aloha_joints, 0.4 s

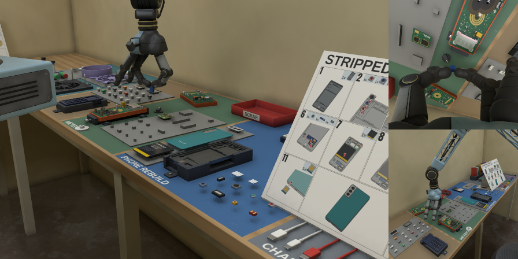R joints 0 45 15 100 -18 39 -65, 733 122 82, 0 -1 -100, 0 100 -1, 5, tips 0 -16 158, 30 119 161, 0 12 160, -30 118 162. Torso joints 511. Camera -325 -747 390, 79 53 -32, 55 -83 -2
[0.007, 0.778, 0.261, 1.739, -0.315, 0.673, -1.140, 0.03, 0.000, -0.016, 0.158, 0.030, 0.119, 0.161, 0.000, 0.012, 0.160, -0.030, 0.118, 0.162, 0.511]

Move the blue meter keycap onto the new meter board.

[0.117, 0.960, 0.400, 1.389, -0.447, 0.878, -1.754, 0.00, 0.000, -0.008, 0.154, 0.030, 0.120, 0.161, 0.000, 0.001, 0.154, -0.030, 0.119, 0.162, 0.509]
